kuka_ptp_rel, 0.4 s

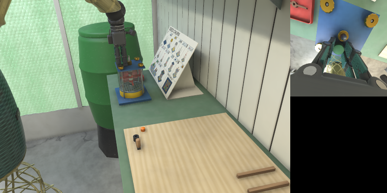R joints 148 -3 40 96 -21 -58 54, 665 135 189, 1 1 -100, -11 -99 -1, 28. Torso joints 525. Base. Camera 445 -900 555, 26 84 -47, 94 -33 -6

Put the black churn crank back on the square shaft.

PTP_REL {A1 0.36, A2 0.10, A3 0.15, A4 -0.15, A5 0.19, A6 -0.49, A7 -0.07}
GRIP(41.8)
